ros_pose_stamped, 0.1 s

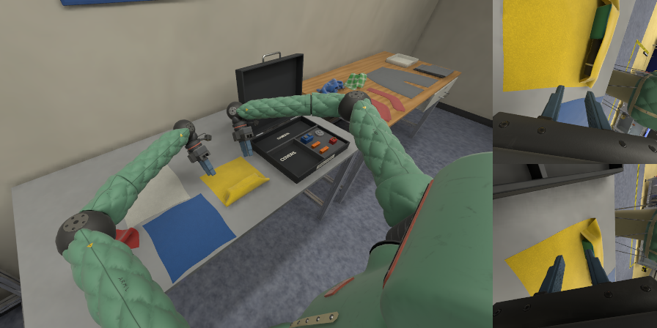R 767 -317 83, -63 14 -76, -77 1 64, 36. L 769 -108 85, -64 -13 -76, -77 1 64, 36. Base. Camera 181 222 772, 54 -49 -69, -65 -76 4
right_pose: {position: {x: 0.7669, y: -0.3170, z: 0.0833}, orientation: {x: 0.643, y: -0.683, z: -0.287, w: 0.194}}
right_gripper: {position: 0.0359}
left_pose: {position: {x: 0.7694, y: -0.1079, z: 0.0850}, orientation: {x: 0.676, y: -0.650, z: -0.197, w: 0.286}}
left_gripper: {position: 0.0358}
base: {forward: 0.0000, left: 0.0000, turn_left: 0.000}

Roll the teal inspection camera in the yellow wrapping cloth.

right_pose: {position: {x: 0.7679, y: -0.3170, z: 0.0829}, orientation: {x: 0.644, y: -0.685, z: -0.283, w: 0.190}}
left_pose: {position: {x: 0.7704, y: -0.1079, z: 0.0843}, orientation: {x: 0.677, y: -0.652, z: -0.192, w: 0.282}}
base: {forward: 0.0000, left: 0.0001, turn_left: 0.000}
